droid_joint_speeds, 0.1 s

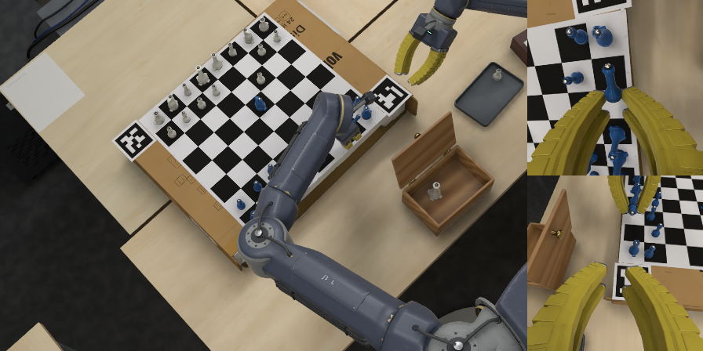R joints 79 34 -95 66 -68 80 -105, 672 -143 953, -18 70 -69, 98 19 -7, 23. L joints 75 25 -88 87 -131 83 -42, 664 57 893, 16 -20 -97, -98 -16 -13, 18. Camera -48 486 2653, 38 -11 -92, -54 -83 -13

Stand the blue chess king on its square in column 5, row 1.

[0.00, -0.31, -0.01, -0.05, -0.09, -0.17, 0.26, 0.80, -0.35, 0.20, 0.41, 0.06, 0.28, -0.47, 0.05, 0.87]
